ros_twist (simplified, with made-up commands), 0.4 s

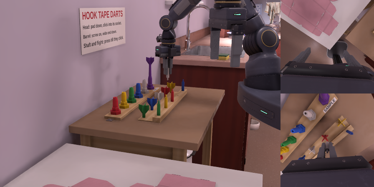R 386 -428 968, 0 0 -100, -94 -33 0, 11. L 430 270 1140, 0 0 -100, 0 -100 0, 110. Camera 781 1034 1266, -17 -95 -26, -98 18 0

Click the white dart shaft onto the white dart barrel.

right_twist: {linear: {x: 0.183, y: -0.153, z: 0.048}, angular: {x: 0.00, y: 0.00, z: 0.00}}
right_gripper: {position: 0.000}
left_twist: {linear: {x: 0.001, y: -0.001, z: 0.000}, angular: {x: 0.00, y: 0.00, z: 0.00}}
left_gripper: {position: 0.110}
